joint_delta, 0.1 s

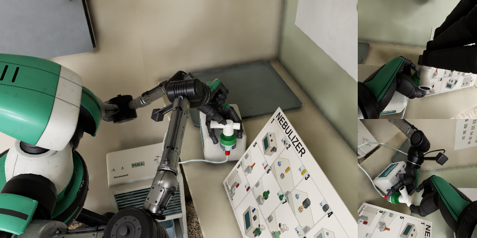R joints 115 12 -74 89 85 -61 -26, 516 171 239, 56 10 -82, -13 99 4, 26, tips 15 18 124, 15 76 125, 6 43 74, -10 40 66, -21 39 59. L joints 32 49 0 127 61 -69 72, 536 181 144, 23 -76 -60, -96 -29 1, 39, tips 15 -10 125, 16 -83 125, 6 -44 74, -10 -40 66, -21 -38 58. Torso joints 173. Base. Camera 487 -606 867, -9 77 -64, 100 6 -7

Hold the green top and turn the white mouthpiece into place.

Rt500500500i500500500m500500500r500500499l500500500 L500500500500500500500499t501500500i500499500m500500500r500500500l500499501 B500500500
